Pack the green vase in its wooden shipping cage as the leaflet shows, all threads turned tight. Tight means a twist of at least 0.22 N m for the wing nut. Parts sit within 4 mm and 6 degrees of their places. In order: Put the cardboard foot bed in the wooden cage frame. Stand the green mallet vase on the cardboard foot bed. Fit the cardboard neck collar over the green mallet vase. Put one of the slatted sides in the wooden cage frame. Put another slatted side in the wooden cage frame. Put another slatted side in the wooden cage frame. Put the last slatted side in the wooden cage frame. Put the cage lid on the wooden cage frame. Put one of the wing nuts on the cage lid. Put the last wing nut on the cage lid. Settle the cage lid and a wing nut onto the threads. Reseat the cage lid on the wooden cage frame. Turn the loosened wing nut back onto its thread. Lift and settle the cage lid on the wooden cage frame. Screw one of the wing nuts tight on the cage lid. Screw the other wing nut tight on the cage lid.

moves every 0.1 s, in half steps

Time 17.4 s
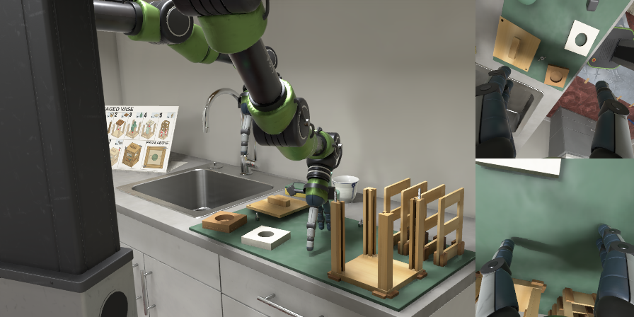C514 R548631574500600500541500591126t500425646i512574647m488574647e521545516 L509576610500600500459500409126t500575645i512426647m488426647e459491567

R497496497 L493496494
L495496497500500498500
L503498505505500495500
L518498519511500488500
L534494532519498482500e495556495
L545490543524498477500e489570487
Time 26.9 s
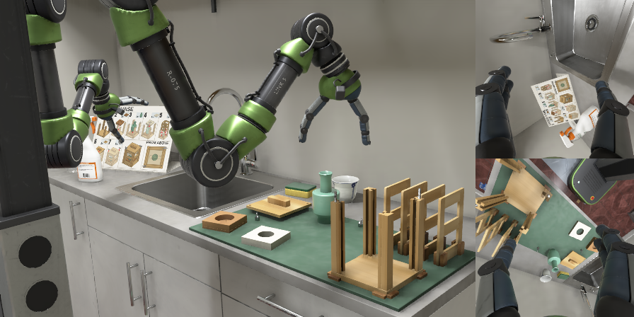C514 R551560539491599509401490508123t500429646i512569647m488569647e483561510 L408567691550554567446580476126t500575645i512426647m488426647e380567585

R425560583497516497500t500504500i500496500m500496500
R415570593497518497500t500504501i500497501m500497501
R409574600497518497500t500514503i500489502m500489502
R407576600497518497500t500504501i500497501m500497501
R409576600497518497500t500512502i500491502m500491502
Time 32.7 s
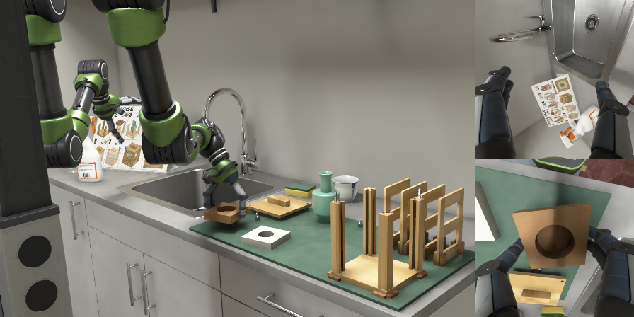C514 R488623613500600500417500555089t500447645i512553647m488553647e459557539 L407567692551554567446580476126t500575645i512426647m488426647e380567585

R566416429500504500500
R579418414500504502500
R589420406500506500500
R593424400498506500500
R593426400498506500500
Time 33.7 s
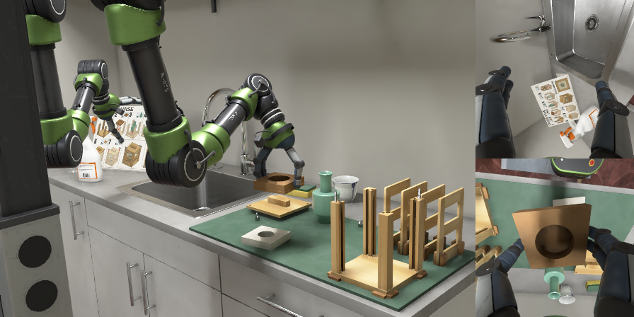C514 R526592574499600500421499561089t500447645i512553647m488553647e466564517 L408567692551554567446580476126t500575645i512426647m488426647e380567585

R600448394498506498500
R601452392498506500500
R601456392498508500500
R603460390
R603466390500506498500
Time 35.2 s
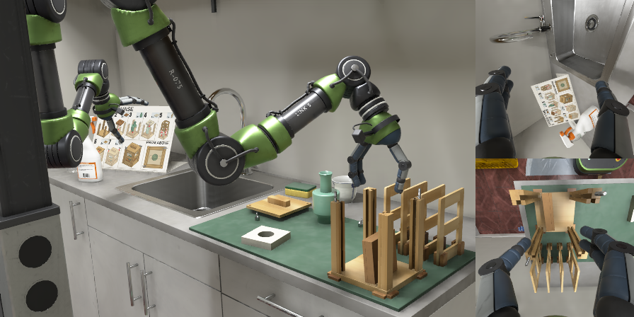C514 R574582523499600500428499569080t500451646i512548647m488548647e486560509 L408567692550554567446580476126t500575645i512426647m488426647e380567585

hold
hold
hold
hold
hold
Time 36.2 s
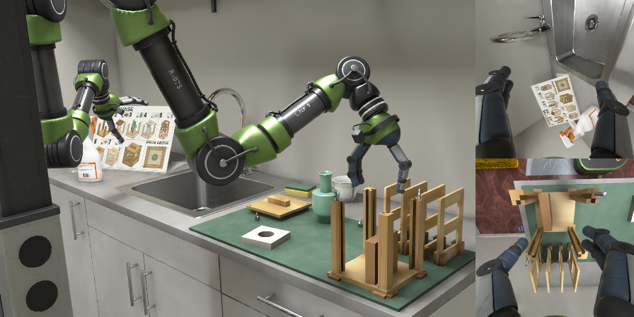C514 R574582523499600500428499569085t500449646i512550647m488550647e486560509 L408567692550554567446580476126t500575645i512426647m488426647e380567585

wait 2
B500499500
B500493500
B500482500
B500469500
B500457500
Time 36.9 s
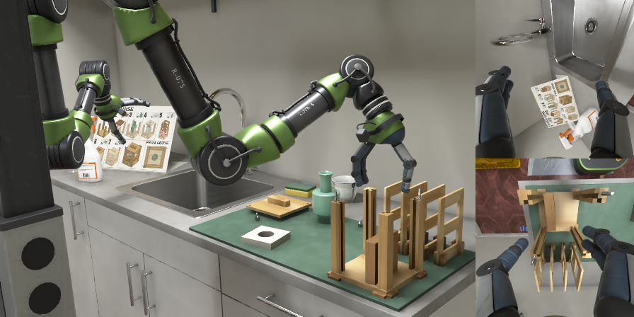C514 R577582520500600500428500569085t500449646i512550647m488550647e490560504 L411568688551554567446581475126t500575645i512426647m488426647e385567580

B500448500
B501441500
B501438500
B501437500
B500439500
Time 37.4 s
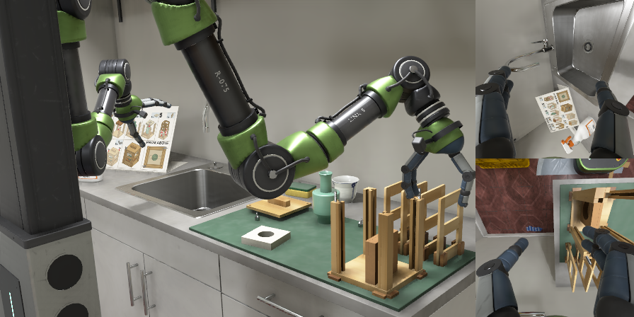C514 R598583496499600500428499569085t500449646i512550647m488550647e510560482 L432567664550554567446580476126t500575645i512426647m488426647e404567559

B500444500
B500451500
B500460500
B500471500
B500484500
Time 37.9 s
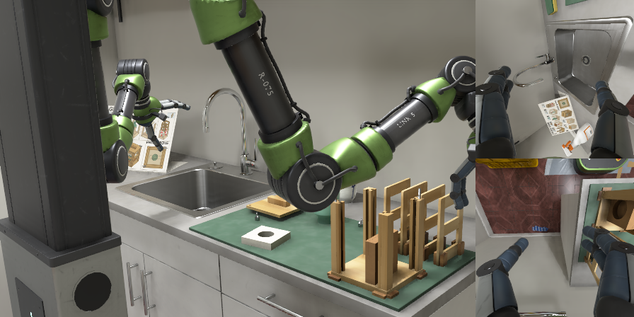C514 R614583478499600501428499569085t500449646i512550647m488550647e526560465 L448566646550554567445580476126t500575645i512426647m488426647e420567541

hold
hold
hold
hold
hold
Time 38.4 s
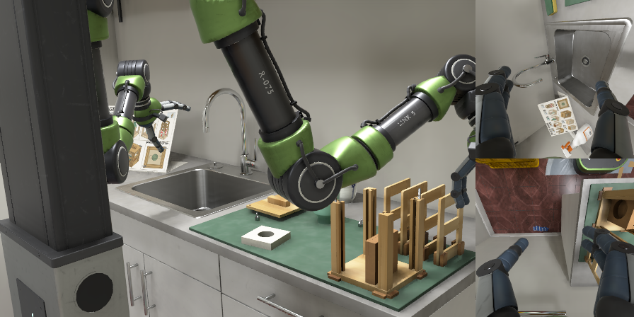C514 R613582479499600500428500569085t500449646i512550647m488550647e527560464 L447567647551554567446580475126t500575645i512426647m488426647e421567540

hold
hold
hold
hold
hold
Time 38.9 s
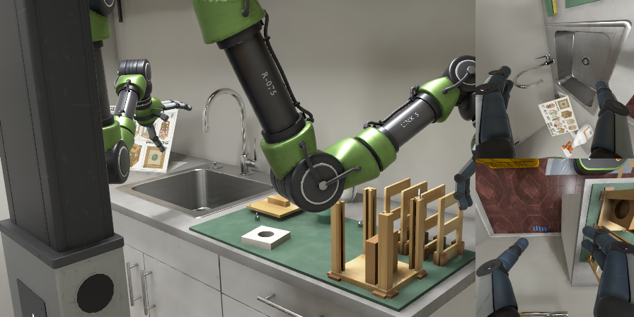C514 R614583478499600500428499569085t500449646i512550647m488550647e527560464 L449567646550554567446580476126t500575645i512426647m488426647e421567540

R491504504507500506500
R486512509515500516500t500504500i500497500m500497500
R475528519528500529500t500512500i500489500m500489500
R465540529542500542500
R452552540553502553500t500512500i500489500m500489500
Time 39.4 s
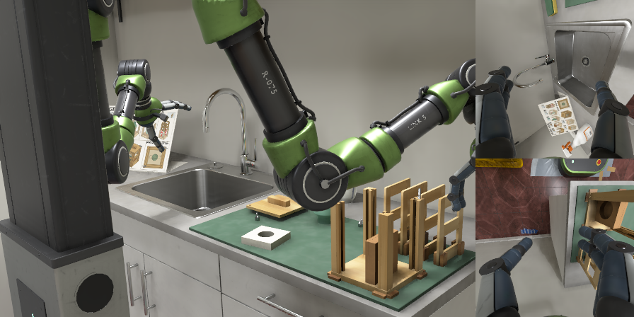C514 R610587482485598514429480568068t500458646i512543647m488542647e529560463 L448567646550554567446580476126t500575645i512426647m488426647e421567540

R445558545560502561500t500512500i500488500m500488500
R439564550565502566500t500512500i500488500m500488500
R439566550567502567500t500507500i500488500m500488500
R439566552567502567500t500508498i500494498m500494498
R439566552567502567500t500504500i500497500m500497500
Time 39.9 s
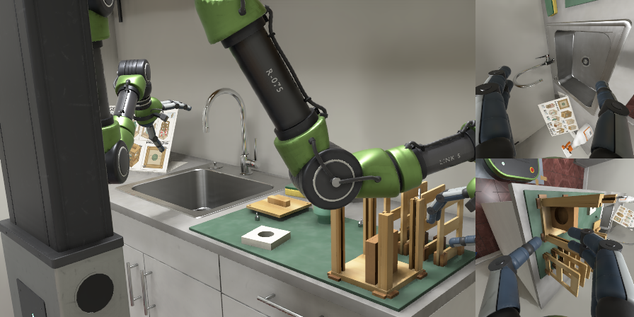C514 R597600493446565553454424546039t500471645i512527647m488527647e534558458 L448567646550554567446580476126t500575645i512426647m488426647e421567540

R441564550563502564500t500508498i500494498m500494498
R447560545559502557500t500515495i500487497m500487497
R455548537545502545500t500502500i500498500m500498500
R465536527534502532500t500495502i500503501m500503501
R478518515518502519500i500506502
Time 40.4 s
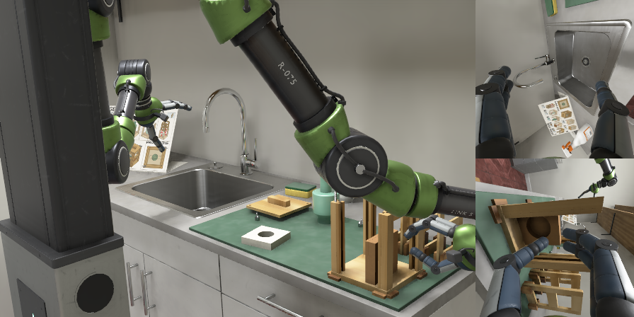C514 R587610503430514570490401510025t500479644i512522646m488521646e544552457 L448567646550554567446580476126t500575645i512426647m488426647e421567540

hold
hold
Rt500499500
hold
R498500500
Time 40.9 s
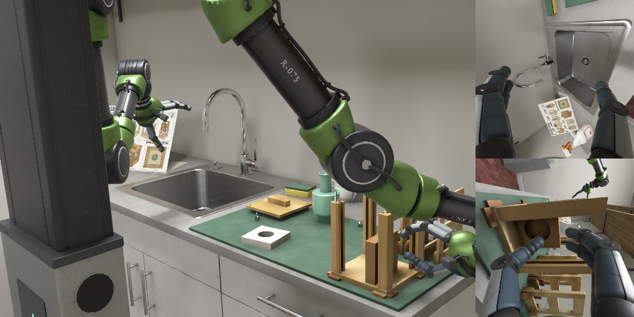C514 R585611504430509571494400506034t500474645i512525646m488525646e546551458 L448567646550554567446580476126t500575645i512426647m488426647e421567540

hold
R495500503
R490500508
R479502518
R469504526
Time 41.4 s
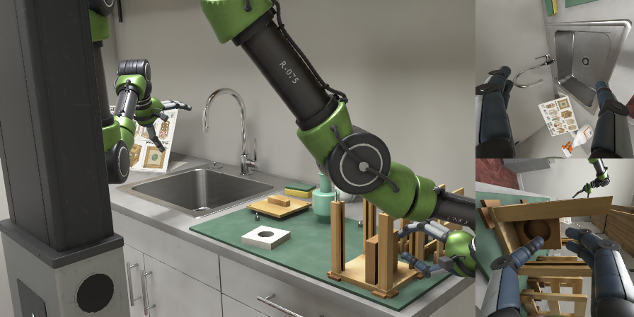C514 R584612506430509571494400507034t500474645i512525646m488525646e545552458 L448567646550554567446580476126t500575645i512426647m488426647e421567540

R463504535
R459504536
R463504535
R469502528
R477502519
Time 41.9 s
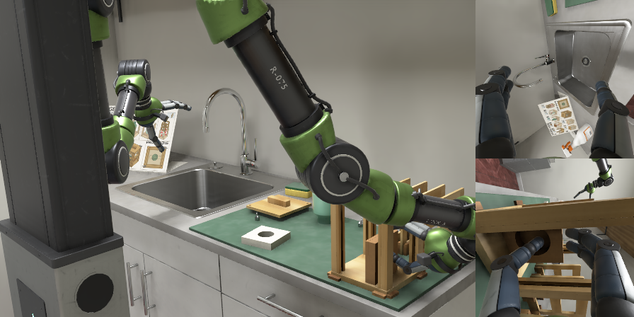C514 R577613513430509570494400507034t500474645i512525646m488525646e537556460 L448567646550554567446580476126t500575645i512426647m488426647e421567540

R485500513
hold
hold
hold
Rt500504500i500496500m500497500
Rt500512500i500488500m500489500
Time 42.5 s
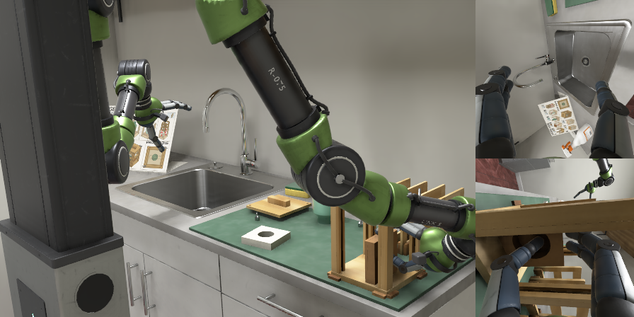C514 R575613515430509571494400507033t500475645i512524646m488524646e535557460 L448567646550554567446580476126t500575645i512426647m488426647e421567540

Rt500512500
Rt500502500i500499500m500499500
Rt500507496i500494497m500495498
Rt500516491i500486493m500487494
Rt500524486i500479490m500480491
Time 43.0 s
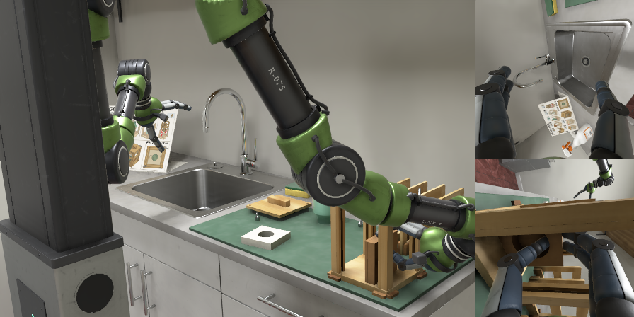C514 R575613514430509571494400506015t500486643i512517646m488518646e535557460 L448567646550554567446580476126t500575645i512426647m488426647e421567540

Rt500520488m500482492
Rt500522489i500478491m500480492
Rt500521489
hold
hold
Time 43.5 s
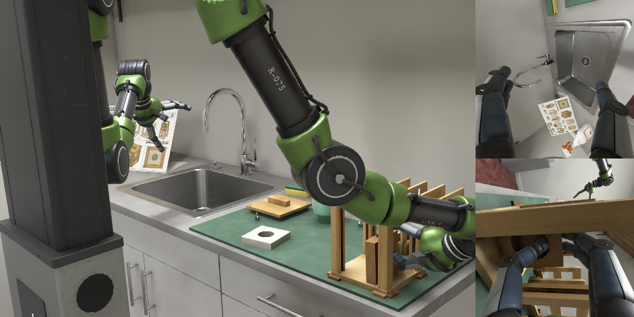C514 R575613515430509571494400506013t500487642i512517645m488517645e535557460 L448567646550554567446580476126t500575645i512426647m488426647e421567540

R498496500
R498490500500500498500
R499478506499498494500
R499464514498496489500
R496448526496494481500
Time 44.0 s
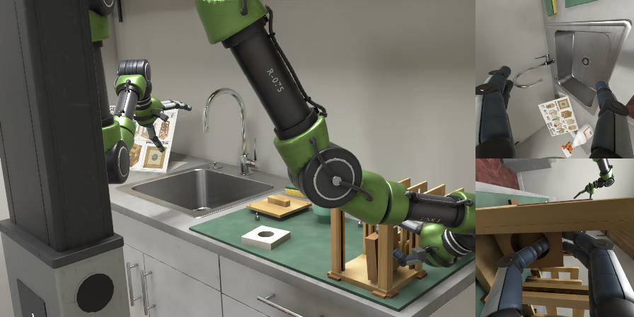C514 R575610516429511570491401507013t500487642i512517646m488517645e533558461 L448567646550554567446580476126t500575645i512426647m488426647e421567540

R494436534496492474500
R491426539494490464500
R488422536491492457500
R483422531486492452500
R478426524485496449500
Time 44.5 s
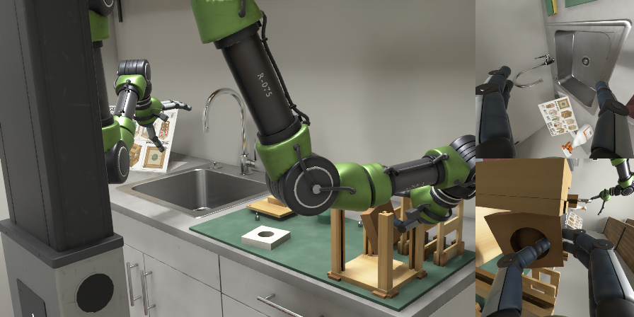C514 R574596523432534564464407512013t500487642i512517646m488517645e524562462 L448567646550554567446580476126t500575645i512426647m488426647e421567540

R478430517483496449500
R477436511483498449500
R479440510481496448500
R479446510479496448500
R483452511477496449500
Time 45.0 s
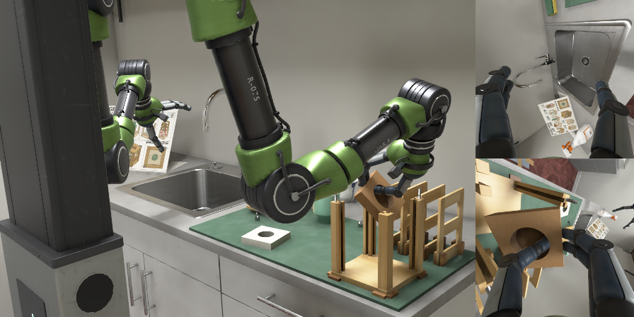C514 R570583526450567555432430523013t500487642i512517646m488517645e514564462 L448567646550554567446580476126t500575645i512426647m488426647e421567540

R486456509474494451500
R492462506472494452500
R497468503470494454500
R503476497467494455500t500520490m500479491
R510482490462494458500
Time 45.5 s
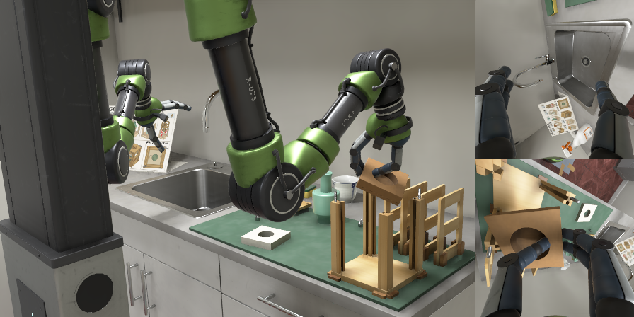C514 R569576527477590536412465531013t500487642i512517646m488517645e510565465 L448567647550554567446580476126t500575645i512426647m488426647e421567540

R517490481460494462500
R522496476457496463500
R523500472459496466500
R522502474462496469500
R518500477470496477500
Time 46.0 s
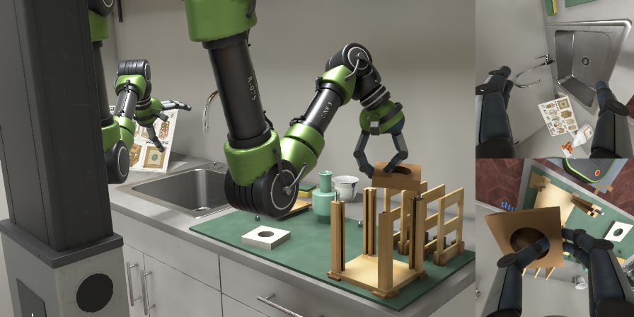C514 R574576522502600507406499533013t500487642i512516646m488517645e508565468 L448567647550554567446580476126t500575645i512426647m488426647e421567540

R512500482479496485500
hold
hold
R499500496498500498500
hold
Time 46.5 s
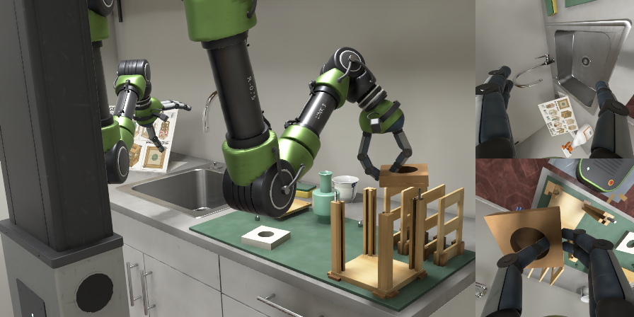C514 R576576520508600497405509531013t500487642i512516646m488517645e507565469 L448567647550554567446580476126t500575645i512426647m488426647e421567540

R498500498
hold
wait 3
R498500500
hold
hold
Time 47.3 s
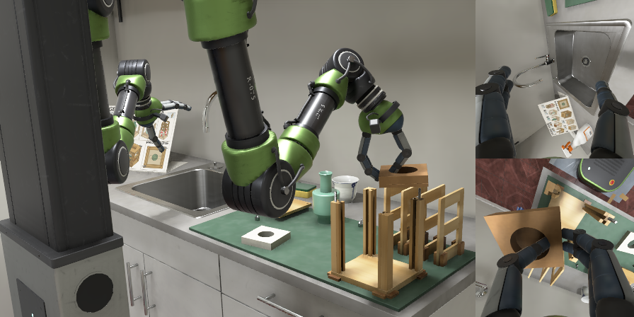C514 R576576520509600497405509531013t500487642i512516646m488517645e507565469 L448567647550554567446580476126t500575645i512426647m488426647e421567540

hold
hold
B500506500
B500516500
B500529500
B500540501
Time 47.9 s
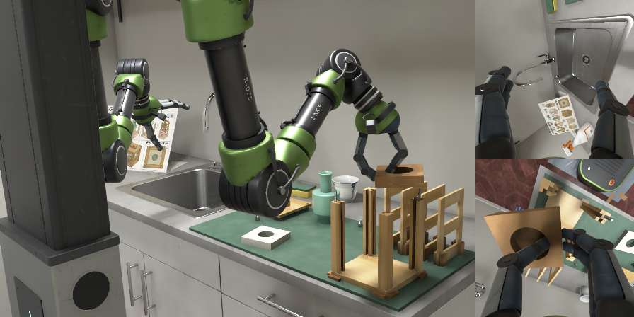C514 R574576523508600498405509531013t500487642i512516646m488517645e503565473 L446566649550554567445580476126t500575645i512426647m488426647e417567544

Rt500520491i500478490 B500550501
B500557501
B500561501
B500562501
B500560501
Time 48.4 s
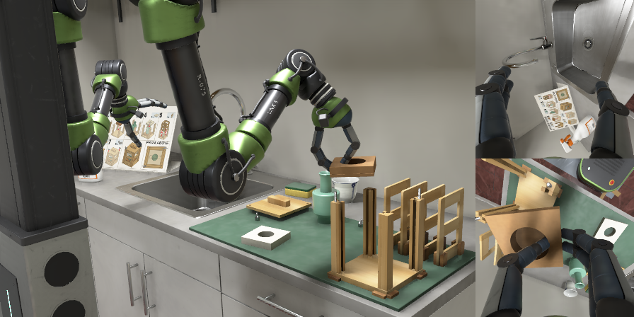C514 R553576547509600497405509530013t500487643i512516646m488516645e484565495 L424567673550554567446580475126t500575645i512426647m488426647e398567566

B499555501
B499548501
B500539501
B500529501
B500517500
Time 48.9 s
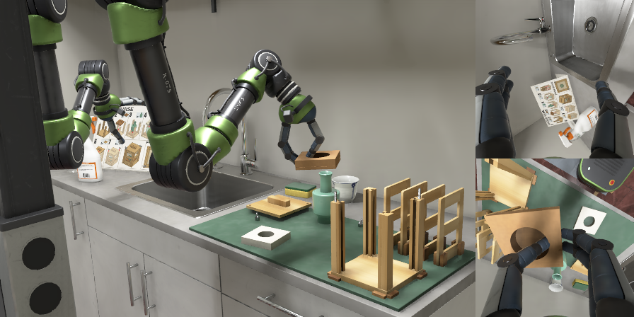C514 R537576564509600497405510530013t500487643i512516646m488516645e469565512 L408567690550554567446580475126t500575645i512426647m488426647e382567582

hold
hold
hold
hold
hold
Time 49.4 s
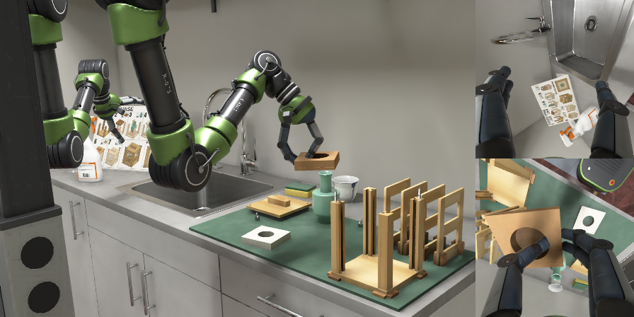C514 R537576564509600497405509530013t500487643i512516646m488516645e468565513 L408567690550554567446580476126t500575645i512426647m488426647e381567584

hold
hold
hold
hold
hold
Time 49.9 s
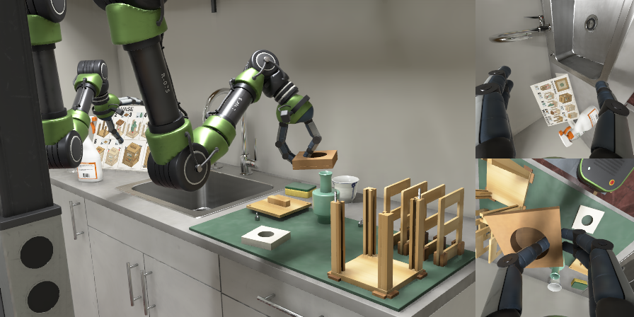C514 R536576565509600497405509530013t500487643i512516646m488516645e468565513 L407567691550554567446580475126t500575645i512426647m488426647e381567584

R501512496
R498530498
R497560497502500502500
R497588497
R498612498501502504500
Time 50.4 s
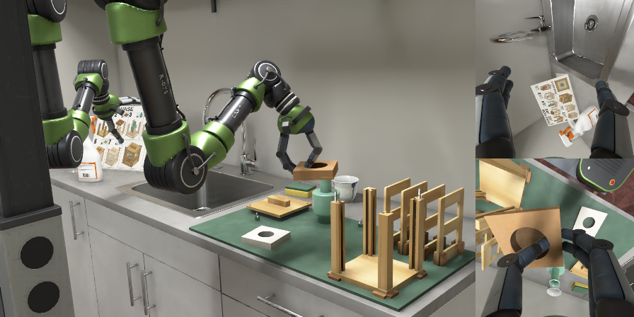C514 R536584565508600497405508530013t500487643i512516646m488516645e465566510 L408567691550554567446580475126t500575645i512426647m488426647e381567584

R498628498501502504500
R498636498503502505500
R497638495
R497628495503500503500
R497614495503500503500
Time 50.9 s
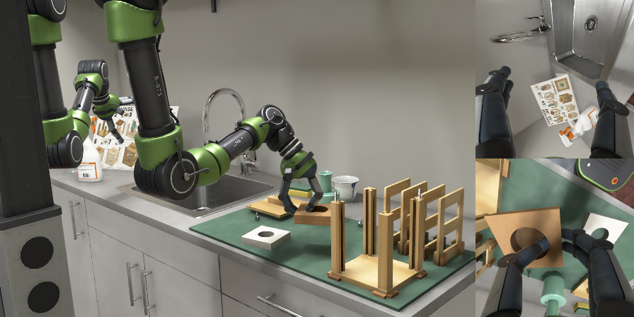C514 R536613564504600498405505531013t500487643i512516646m488516645e462566505 L408567690550554567446580475126t500575645i512426647m488426647e381567584

R498588498
R498562498502502502500
R498532498
hold
hold
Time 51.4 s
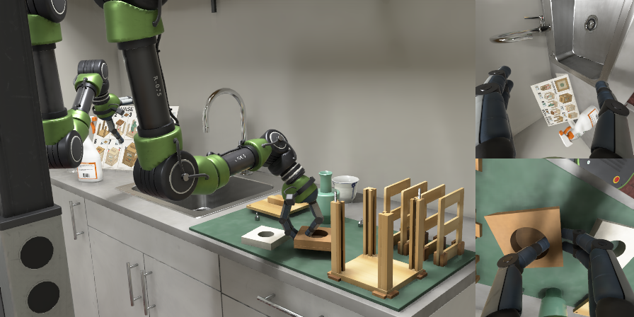C514 R536626564503600499405503532013t500487643i512516646m488516645e462566505 L408567690550554567446580475126t500575645i512426647m488426647e381567584

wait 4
R500498500
hold
hold
hold
R498504498
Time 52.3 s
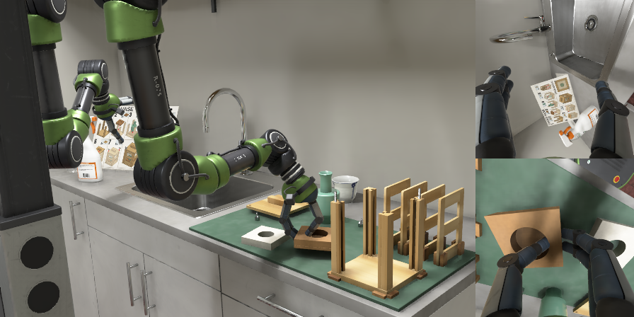C514 R536626565503600499405503532013t500487643i512516646m488516645e462566505 L408567690550554567446580475126t500575645i512426647m488426647e381567584

R496510499500500498500
R496518499
R496524499
R498526500500498498500
R498524500
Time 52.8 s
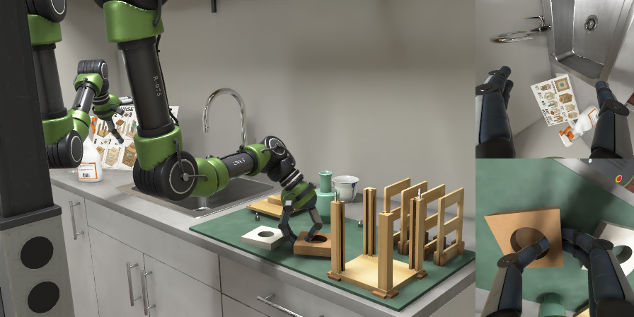C514 R535631565504600499405504532013t500487643i512516646m488516645e461567505 L408567690550554567446580475126t500575645i512426647m488426647e381567584

R498516500500500498500
R498510498
Rt500520491i500478490m500479490
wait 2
Rt500510496i500489496m500489496
Rt500501500i500500501m500500501
Rt500499500i500502500m500501500
Rt500497500i500503500m500503500
R498500498t500497499i500503499m500503499
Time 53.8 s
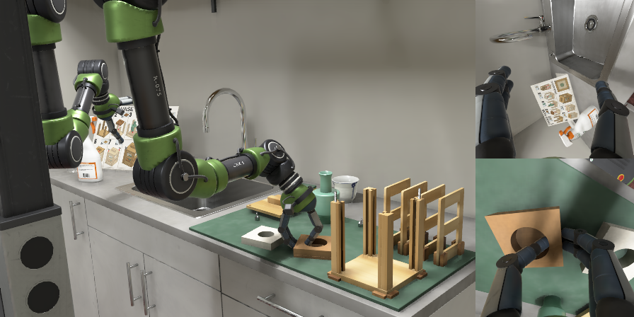C514 R535632565504600499405504532017t500484643i512518646m488518646e461566505 L408567690550554567446580475126t500575645i512426647m488426647e381567584

Rt500493501i500505500m500506500
Rt500491502i500505501
R500496498t500489503i500504501m500504501
R500484498t500490503
R500468498t500489502i500504500m500504501
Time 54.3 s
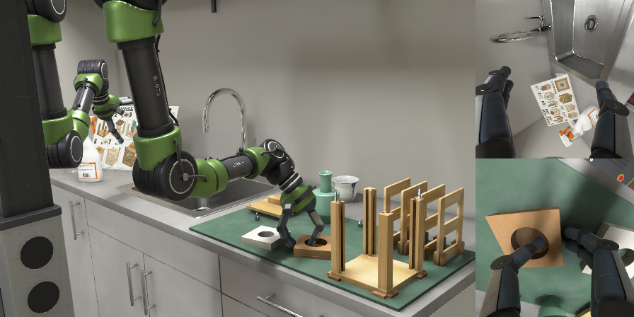C514 R535632565504600499405504532034t500473646i512524647m488524646e461567505 L408567690550554567446580475126t500575645i512426647m488426647e381567584

R505444497t500487500i500512500m500512500
R510426494t500483499i500520500m500519500
R523426489501498504500t500479499i500525500m500525500
R534440485t500476500i500528500m500527500
R543466483503498507500t500478500i500525500m500524500
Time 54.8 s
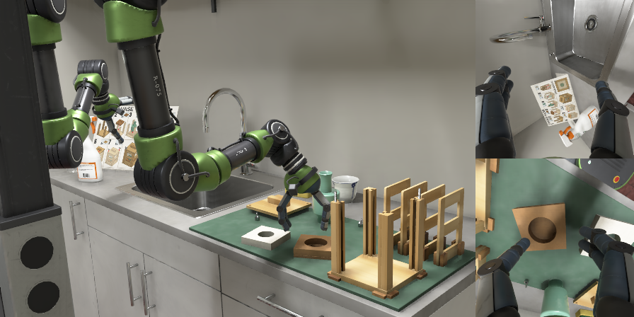C514 R539619564503600500405503531085t500448646i512550647m488550647e462566505 L408567690550554567446580475126t500575645i512426647m488426647e381567584

R540490485i500516499m500516499
R527502488501500504500i500508499
hold
hold
Rm500501500
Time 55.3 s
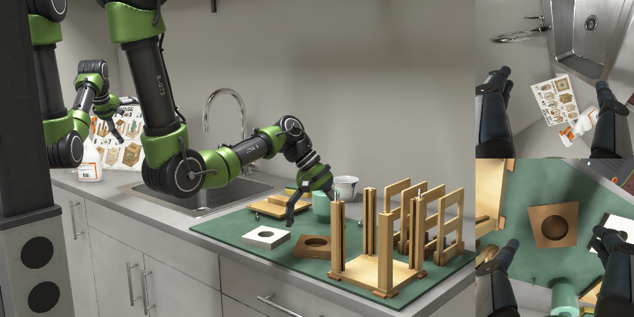C514 R544618562500600500405500531115t500434646i512566647m488565646e465566507 L408567690550554567446580475126t500575645i512426647m488426647e381567584

hold
R498500500
R500510500
R500524500
R500546498
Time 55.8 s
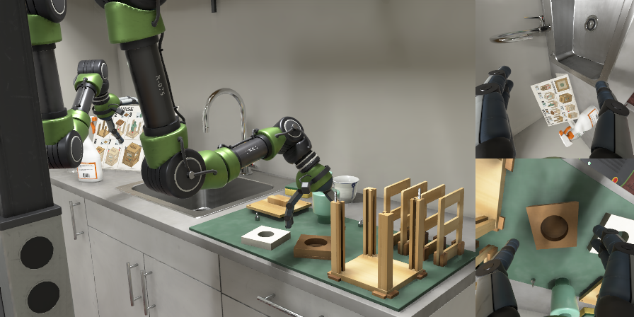C514 R544619562500600500405500531116t500434646i512566647m488566646e465566507 L408567690550554567446580475126t500575645i512426647m488426647e381567584

R498560498
R498564498
R498556498t500503500i500497500m500496500
R498538498t500511500i500488500m500487500
R498522498t500511500i500488500
